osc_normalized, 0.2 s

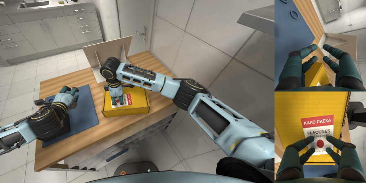R 461 61 993, 1 1 -100, -100 -1 -1, 30, tips 18 -23 131, 19 23 131, -19 23 131, -19 -23 131. L 478 281 1059, 88 7 -46, 46 -30 84, 14, tips 19 15 131, 19 -15 131, -19 -15 131, -19 15 131. Base. Head -6 52. Camera 127 -7 1482, 61 -7 -79, -11 -99 0

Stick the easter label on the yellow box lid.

[0.005, -0.018, 0.195, 0.000, 0.000, 0.000, 0.11, 0.003, -0.088, 0.002, 0.000, 0.072, 0.000, 0.000, 0.072, 0.001, 0.000, -0.090, -0.004, 0.045, 0.003, 0.001, 0.000, 0.000, 0.000, 0.39, 0.000, 0.091, 0.000, 0.000, -0.088, 0.000, 0.000, -0.089, 0.001, 0.000, 0.083, 0.000, 0.000, 0.000, 0.000, 0.000, 0.000]
